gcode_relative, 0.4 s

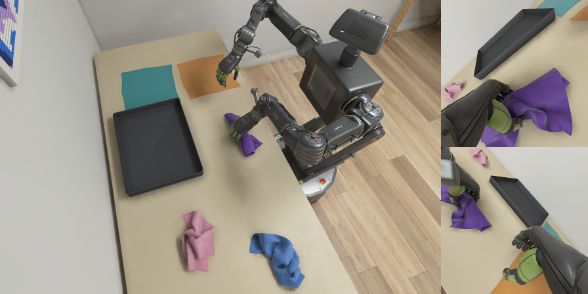R 425 -251 889, -1 1 -100, 94 34 0, 54, tips 15 13 124, 21 82 125, 4 82 125, -13 82 122, -27 84 109. L 458 -5 795, -2 -1 -100, -100 0 2, 35, tips 16 -24 123, 21 -75 125, 4 -75 125, -13 -74 122, -28 -75 110. Base. Camera 788 638 1835, -18 -49 -85, -94 33 0

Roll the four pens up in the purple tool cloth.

T1 G91 G1 X0.0 Y0.0 Z0.0 A0.0 B0.0 C0.0 S54.3
T2 G91 G1 X-1.0 Y-0.1 Z0.1 A0.2 B0.4 C0.0 S14.3
T2 M100 (thumb) 0.8 -6.3 -1.0
T2 M100 (index) 0.1 6.4 -0.9
T2 M100 (middle) 0.0 4.2 0.2
T2 M100 (ring) 0.0 3.9 0.0
T2 M100 (little) 0.0 4.2 0.0
